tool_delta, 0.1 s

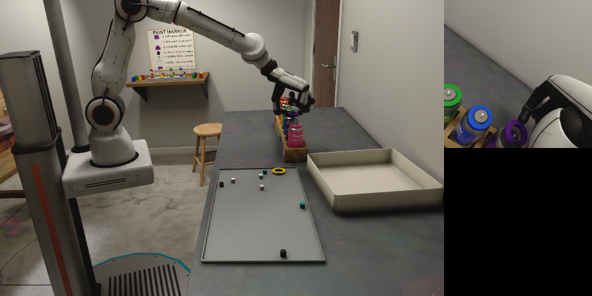R 242 375 1263, 4 100 0, 100 -4 -7, 20, tips 24 38 154, 24 95 156, 9 64 89, -14 60 80, -31 59 72. Base. Camera 517, -2 36 93, 100 6 0

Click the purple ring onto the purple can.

R497500505500500500485t500504499i501496499m500499500r500500500l501500500 B500500500
